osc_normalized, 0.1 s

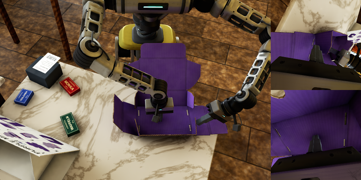R 400 37 15, 1 10 -99, 1 -99 -10, 0. L 440 198 51, 5 -69 -73, 5 -72 69, 0. Base. Camera 984 -91 987, -61 2 -80, 1 100 2

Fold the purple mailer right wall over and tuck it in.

[0.000, 0.000, 0.000, 0.000, 0.000, 0.000, 1.00, -0.085, 0.059, -0.008, 0.076, 0.001, -0.019, 0.99, 0.000, 0.000, 0.000]
